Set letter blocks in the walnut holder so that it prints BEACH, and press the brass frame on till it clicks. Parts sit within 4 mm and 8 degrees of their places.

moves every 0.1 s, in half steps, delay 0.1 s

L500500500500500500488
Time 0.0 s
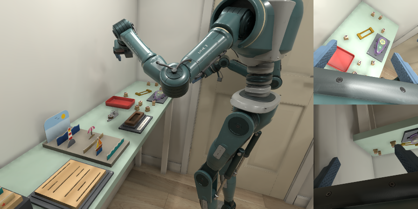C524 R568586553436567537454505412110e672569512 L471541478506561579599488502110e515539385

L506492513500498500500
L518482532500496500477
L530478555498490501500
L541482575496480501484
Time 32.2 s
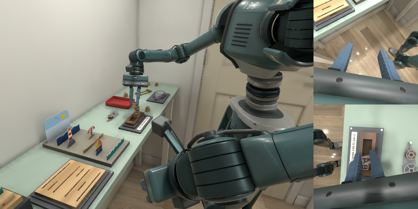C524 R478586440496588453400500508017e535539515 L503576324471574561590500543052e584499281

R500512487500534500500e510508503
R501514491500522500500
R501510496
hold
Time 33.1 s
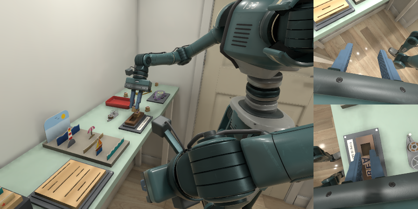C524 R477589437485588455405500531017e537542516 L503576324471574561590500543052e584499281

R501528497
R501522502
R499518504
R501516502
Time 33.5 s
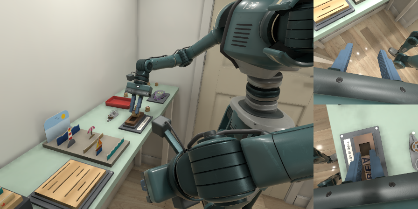C524 R478595437483588455405497531017e539544515 L503576324471574561590500543052e584499281

R501512502
R501510502
R501510502
R501510502
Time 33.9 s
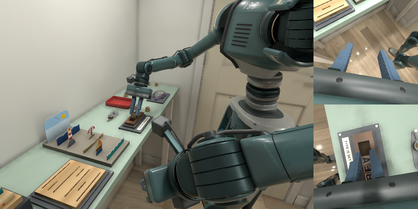C524 R478598437483588455405497531017e540545515 L503576324471574561590500543052e584499281

R500506500
R500504500
hold
hold
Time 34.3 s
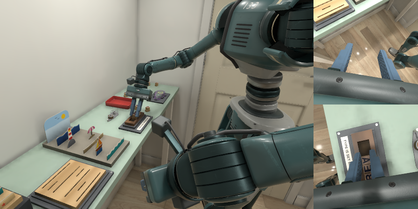C524 R478599437483588455405497531017e540546515 L503576324471574561590500543052e584499281

R500500500500502500515
hold
R500500500500500500500
hold
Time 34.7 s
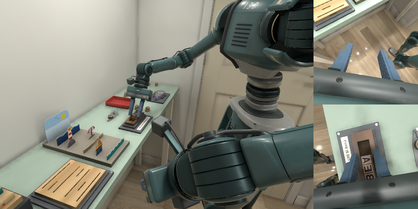C524 R478599437482588455405497532032e540546515 L503576324471574561590500543052e584499281

R498496501
R498478501
R500460506500502500500
R505462528500510500500
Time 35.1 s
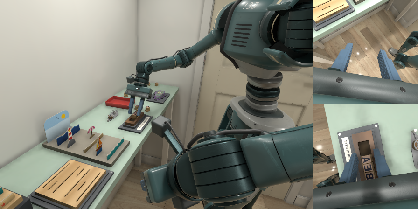C524 R478594438482588456405497532032e540545516 L503576324471574561590500543052e584499281

R510472554498520501504e530480549
R514482582496532501500e550474565
R515486598496538501500
R518490600496538501500
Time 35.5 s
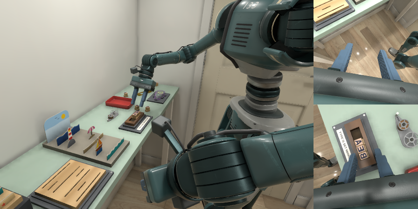C524 R480590451474587458413497549036e546541524 L503576324471574561590500543052e584499281

R515492592496536501500e568482550
R513494586496534501504e581514525
R515496590496534501500e593540506
R516498596496536501500e595544494
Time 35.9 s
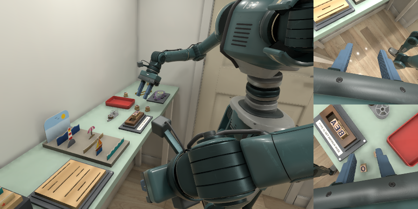C524 R484588472462585464429498570040e562539535 L503576324471574561590500543052e584499281

R515500605497540503500e595542486
R515500611499542503504e591540477
R517502615499544503500e582538469
R517502615499544503500e572536464
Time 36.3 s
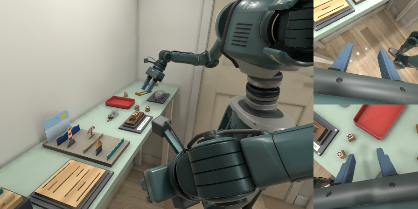C524 R487587495451584475453499588044e583547533 L503576324471574561590500543052e584499281

R519502616499544504500e560536460
R519504614499544504500e547534458
R517506615499546504500e533534455
R517506617499546504500e520534453
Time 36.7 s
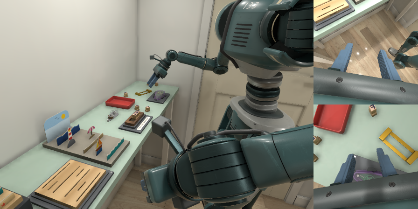C524 R492587520443582492484499599044e596554525 L503576324471574561590500543052e584499281

R517508615499544504500e506532456
R517510615499544504500e491532456
R517510615499546504500e479532459
R516512613501546504500e468528462
